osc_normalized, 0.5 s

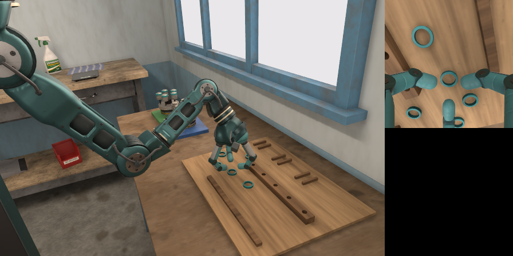R 542 60 31, 0 0 -100, -71 71 0, 37, tips 0 -27 137, 23 13 136, -23 14 136. Base. Camera 286 -580 498, 20 88 -43, 96 -27 -10

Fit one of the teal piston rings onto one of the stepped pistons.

[0.002, 0.003, -0.132, 0.000, 0.000, 0.000, 0.49, 0.000, 0.000, 0.000, 0.000, 0.000, 0.000, 0.000, 0.000, 0.000, 0.000, 0.000, 0.000]
